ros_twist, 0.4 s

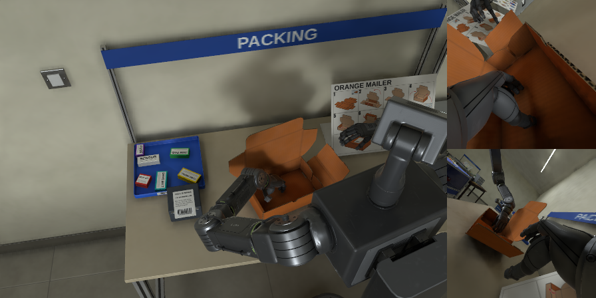R 471 -301 130, 13 56 -82, 18 80 58, 70, tips 13 -2 104, 18 81 106, 3 81 105, -11 81 102, -24 81 89. L 463 23 14, 1 0 -100, -20 98 -1, 57, tips 12 -3 104, 18 -74 105, 4 -72 105, -11 -75 102, -23 -76 91. Base. Camera -295 492 1327, 61 -22 -76, -40 -92 -5

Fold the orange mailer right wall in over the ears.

right_twist: {linear: {x: -0.067, y: 0.002, z: -0.126}, angular: {x: 0.01, y: 0.00, z: -0.05}}
right_gripper: {position: 0.076}
right_thumb: {thumb_x: 0.000, thumb_y: -0.003, thumb_z: 0.001}
right_index: {index_x: 0.000, index_y: 0.002, index_z: 0.000}
right_middle: {middle_x: 0.000, middle_y: 0.006, middle_z: 0.000}
right_ring: {ring_x: 0.000, ring_y: 0.005, ring_z: 0.000}
right_little: {little_x: 0.000, little_y: 0.002, little_z: -0.002}
left_twist: {linear: {x: 0.000, y: 0.000, z: 0.000}, angular: {x: 0.00, y: 0.00, z: 0.00}}
left_gripper: {position: 0.056}
left_thumb: {thumb_x: 0.000, thumb_y: 0.000, thumb_z: 0.000}
left_index: {index_x: 0.000, index_y: 0.000, index_z: 0.000}
left_middle: {middle_x: 0.000, middle_y: 0.000, middle_z: 0.000}
left_ring: {ring_x: 0.000, ring_y: 0.000, ring_z: 0.000}
left_little: {little_x: 0.000, little_y: 0.000, little_z: 0.000}
cmd_vel: {linear: {x: 0.000, y: 0.000}, angular: {z: 0.000}}
